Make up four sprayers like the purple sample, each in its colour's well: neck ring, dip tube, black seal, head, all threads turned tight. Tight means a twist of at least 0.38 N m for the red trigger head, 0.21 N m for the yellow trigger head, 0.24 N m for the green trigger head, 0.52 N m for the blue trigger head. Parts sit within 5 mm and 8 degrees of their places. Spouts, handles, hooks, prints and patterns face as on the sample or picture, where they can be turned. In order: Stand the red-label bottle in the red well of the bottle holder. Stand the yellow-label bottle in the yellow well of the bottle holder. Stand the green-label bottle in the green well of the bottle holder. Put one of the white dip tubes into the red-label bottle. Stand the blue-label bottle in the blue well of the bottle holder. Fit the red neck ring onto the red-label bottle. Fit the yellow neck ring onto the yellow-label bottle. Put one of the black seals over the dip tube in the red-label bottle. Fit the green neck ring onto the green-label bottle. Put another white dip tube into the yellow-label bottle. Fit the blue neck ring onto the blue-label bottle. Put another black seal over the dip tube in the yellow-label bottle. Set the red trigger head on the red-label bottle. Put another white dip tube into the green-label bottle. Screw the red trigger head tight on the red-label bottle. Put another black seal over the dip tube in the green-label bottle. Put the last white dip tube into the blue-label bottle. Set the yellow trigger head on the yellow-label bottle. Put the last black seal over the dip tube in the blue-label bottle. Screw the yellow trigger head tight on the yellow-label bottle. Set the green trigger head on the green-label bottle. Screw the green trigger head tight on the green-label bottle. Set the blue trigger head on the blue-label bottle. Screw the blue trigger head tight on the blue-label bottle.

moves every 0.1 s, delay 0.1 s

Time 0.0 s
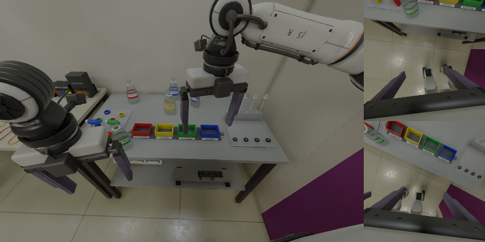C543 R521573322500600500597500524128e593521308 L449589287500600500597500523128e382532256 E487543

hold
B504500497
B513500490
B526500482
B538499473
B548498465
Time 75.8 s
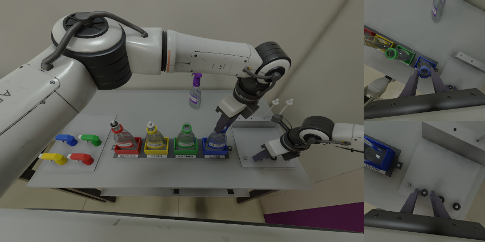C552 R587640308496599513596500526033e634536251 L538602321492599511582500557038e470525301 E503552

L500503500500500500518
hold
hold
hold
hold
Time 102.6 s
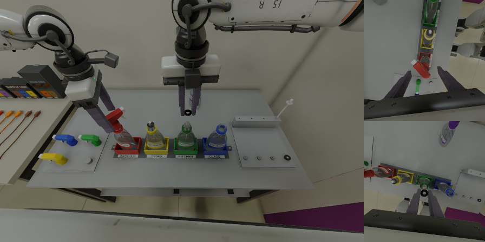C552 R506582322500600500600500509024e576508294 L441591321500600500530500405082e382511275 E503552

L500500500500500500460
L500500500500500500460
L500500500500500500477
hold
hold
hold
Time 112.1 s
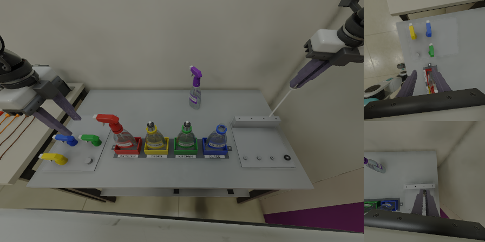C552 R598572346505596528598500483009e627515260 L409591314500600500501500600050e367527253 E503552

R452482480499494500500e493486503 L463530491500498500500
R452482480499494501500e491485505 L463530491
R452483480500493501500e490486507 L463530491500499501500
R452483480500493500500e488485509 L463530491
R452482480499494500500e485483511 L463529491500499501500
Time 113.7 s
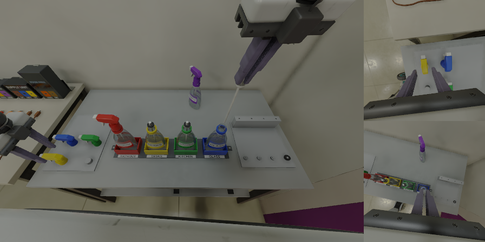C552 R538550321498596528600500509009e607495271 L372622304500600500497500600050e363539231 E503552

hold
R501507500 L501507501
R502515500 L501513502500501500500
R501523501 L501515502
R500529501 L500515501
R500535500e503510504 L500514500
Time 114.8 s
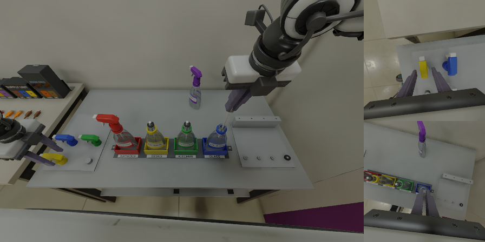C552 R539577321498596528600500509009e610505275 L372632305500600500498500600050e363538235 E503552

R500531500e499510506 L500500500500500500460
R500526500 L500500500500500500473
R500520500
R500515500
R500509500
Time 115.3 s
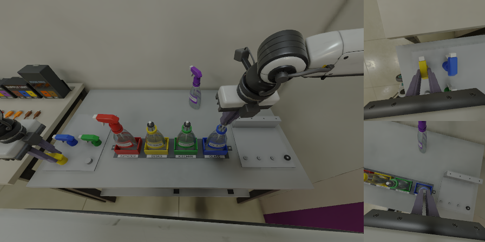C552 R539593321498596528600500509009e610511279 L372632305500600500498500600021e363538235 E503552

R500505500500500500521 L500498500
L500492500
L501484500
L506471501
L513460502
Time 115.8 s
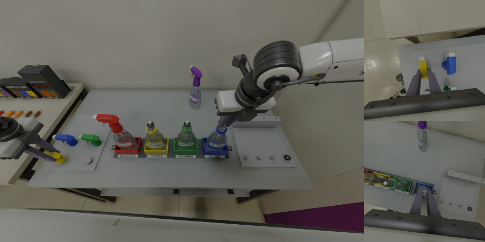C552 R539596321497596528600500509025e609512279 L372629305500600500498500600021e363538234 E503552

L524458504499498500500
R500499500 L534462506499497500500
R500493500 L539464506499497500500
R502486500 L540464506500497500500
R510482498499501500500 L539464506500498499500
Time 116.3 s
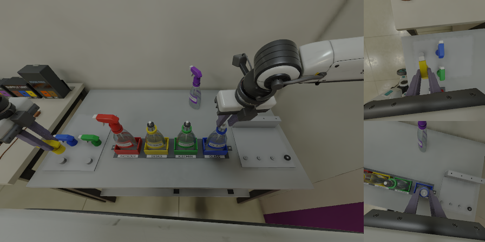C552 R539594321498596528600500509030e609512279 L386607307500600500495500600021e363536236 E503552

R520484497498503500500 L539464506500498499500
R533497495496504500500 L540464506500497500500
R542513493495505500512e525509476 L540464506499497500500
R545523492495506500500e525514476 L540464507499497499500e511479530
R544526493496506499500 L539465507500497499500e512476529
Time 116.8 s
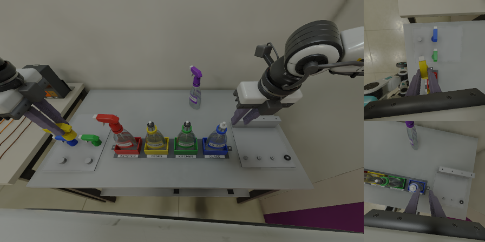C552 R552591319499597523600500503030e619512270 L408587311499600500490500599021e366530250 E503552

R543529493496505499500 L540467506500497500500
R542529493496505500500 L543472507500497500500
R543528494496506500500 L548483508500497499500
R543528494496506500500 L551492508500497499500
R542528493495506500500 L552499508500496499500e529481533
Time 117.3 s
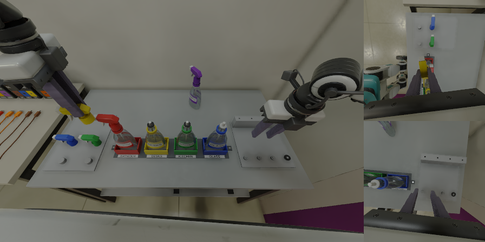C552 R576607315501599515600500493042e630523256 L432571314499600500484500599021e375517267 E503552

R543528493495505500500 L553504509500496499500
R543528494496505500500e506509485 L551508509500496499500
R542528494496506500500e506511486 L549512508501497499500
R541527494497506500500e505513487 L541511506501497500500
R540527493496505500500 L532509505
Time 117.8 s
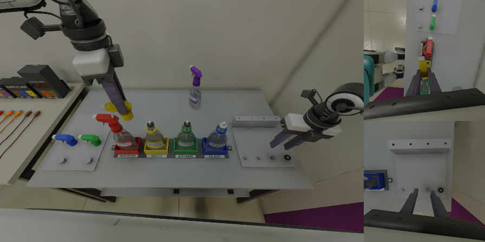C552 R600622312501600506598500482042e635530246 L461574319500600500477500597021e394509286 E503552

R534522494497504500500 L520506504500499499500
R526517496498504500500 L509503502
R516511497499502500500
R508505499499501500500 L500500500
hold
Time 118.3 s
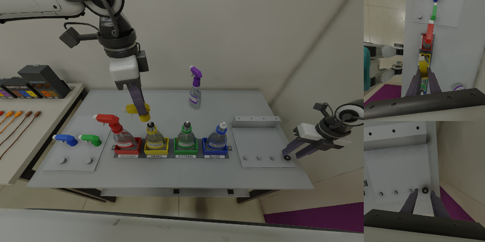C552 R617634309500600500597500475042e636534243 L471577320500600500474500597021e401509291 E503552

R500500500
hold
hold
hold
R500506499 L503507501
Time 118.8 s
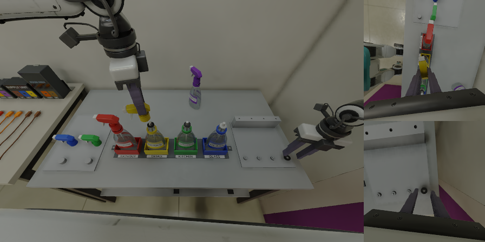C552 R617634309500600500597500474042e636534244 L470577321500600500474500597021e401509291 E503552

R499512498 L506514501500501500500
R499514499 L506518501
R500512501 L505518501501501500500
R500508500 L503517500
R500505500501500500478 L501516500
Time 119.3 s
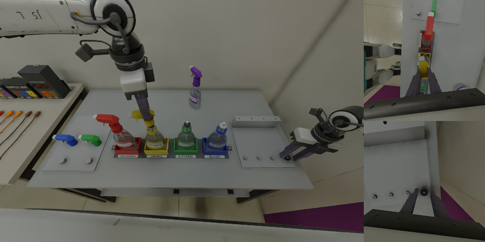C552 R617640308500600500597500474042e636535245 L473585321500600500476500597021e403512294 E503552

L500513500
R500500500500500500500 L500510500
L500506500
L500503500
hold
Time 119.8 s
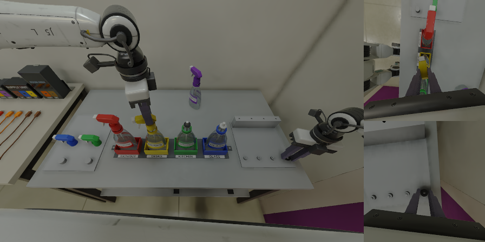C552 R617641308500600500597500474023e636536246 L473590321500600500476500597021e403514295 E503552

hold
hold
L499502500
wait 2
L499502500500511500500
L499502500500524500500
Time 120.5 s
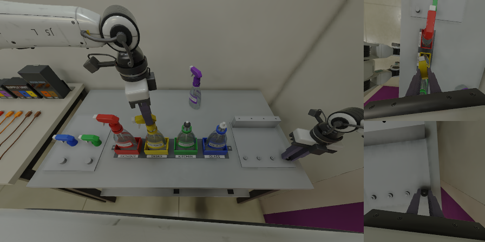C552 R617641308500600500597500474023e635536246 L473590321500600500478500598021e403514295 E503552

L499503500500537500500e499503500
L500503500500547500500
L500503500500552500500
L499503500499552500500
L499503500499552500500e500504501
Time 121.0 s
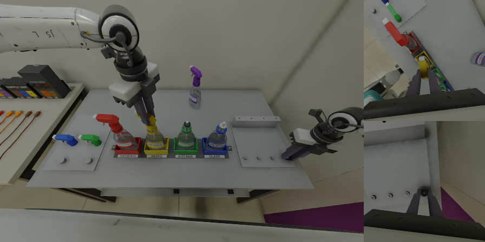C552 R617640308500600500597500474023e636536246 L473590321500600500555499584021e403517295 E503552

L499503500500553500500
L499503499500553501500
L499503500500552501500
L499503500500552501500
L499503500500552501500e500504501
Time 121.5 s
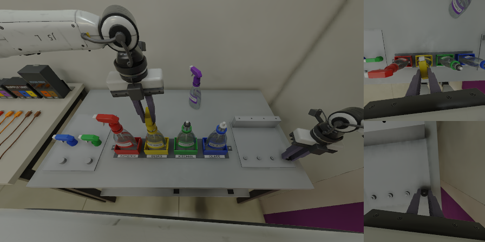C552 R617640308500600500597500474023e635536246 L473590321501600500600499501021e402520296 E503552

L499503500500553501500
L499503500500552501500
L499502500500546501500
L498502500500537501500
L498502500500522501500
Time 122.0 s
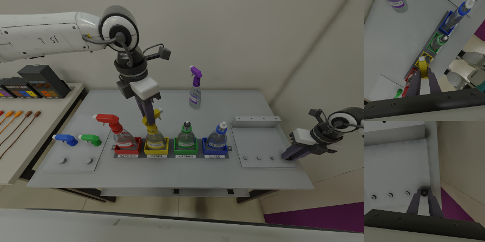C552 R617640308500600500597500474023e636536246 L473590321501600500561500421021e402522296 E503552

hold
hold
hold
L500500500500500500500
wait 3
R500494500 L500500500500500500519
R498485500
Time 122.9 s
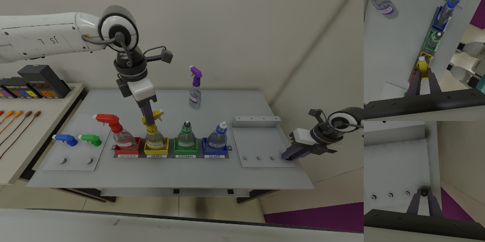C552 R617640308500600500597500474023e636536245 L473590321501600500551500414021e402523296 E503552

R490475502
R480468503
R469467505
R461471506 L500499500500499500540
R457473507 L499492500500492501540
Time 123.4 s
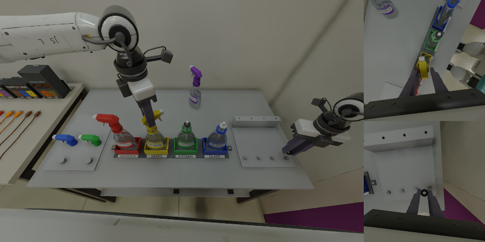C552 R609627310500600501597500474023e636533244 L473590321501600500551500414040e402523296 E503552

R456473507e492487521 L499484500500485501527
R457473506e490485523 L500483500500482500500
R457473507 L500487500500479500500
R457473507 L500493500500467500500
R457473507 L500498501500455500500
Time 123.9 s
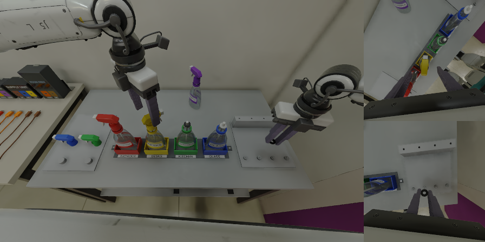C552 R585611313501600500597499474023e631527257 L473584321500600500573500431088e402519296 E503552

R457473506 L500500500500449500500e500492498
R457473507 L500500500500448500500
R457473507e476482526 L500500500500448500500
R458473507e474480524 L500501500500448500500
R458473507 L500500500500447499500
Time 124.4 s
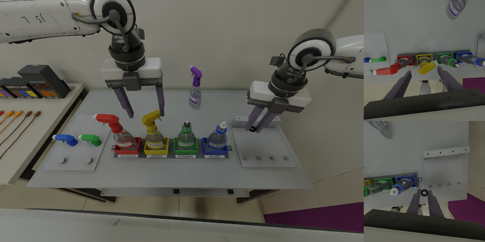C552 R561596317501600500597499474023e619518272 L473583321500600500598501518088e403516295 E503552

R459474507 L500500500500447499500
R465478506 L500500500500448500500e501492498
R473483505 L500500500500448500500
R484490503 L501499500500448500500
R493495501 L500500499500448500500
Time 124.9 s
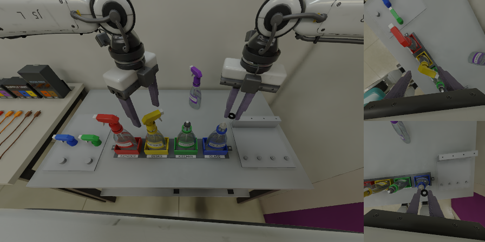C552 R541583320501600500597499474023e605510282 L473583321500600500537500593088e403512294 E503552

R497498500 L500500500500447500500e502490497
L500500500500447500500
L500500500500448500500
L500500500500448500500
L500500500501448500500
